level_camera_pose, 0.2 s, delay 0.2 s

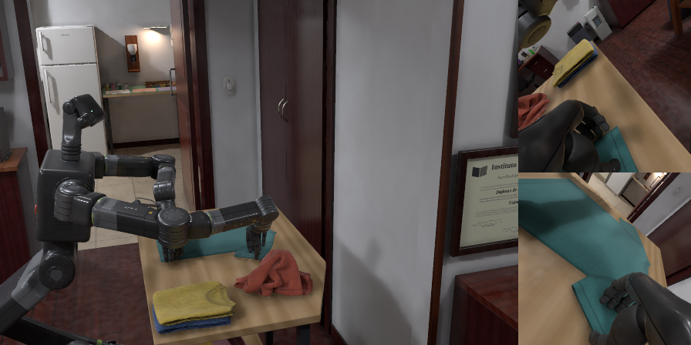R -38 819 1708, 0 100 0, -27 0 96, 41, tips 15 18 124, 21 75 125, 4 75 125, -12 76 122, -27 78 109. L -339 819 1706, 0 100 0, -26 0 96, 42, tips 15 -18 124, 21 -75 125, 4 -75 125, -12 -76 122, -28 -78 109. Base. Camera 834, -1 30 96, 100 3 0
R490705677500600500473500596041t500500500i500500500m500500500r500500500l500500500 L415705677500600500474500596042t500500500i500500500m500500500r500500500l500500500 B500500500

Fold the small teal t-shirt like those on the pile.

R490705677500600500473500596034t500504500i500495500m500496500r500495500l500496500 L415705677500600500474500596033t500495500i500504500m500505500r500505500l500504500
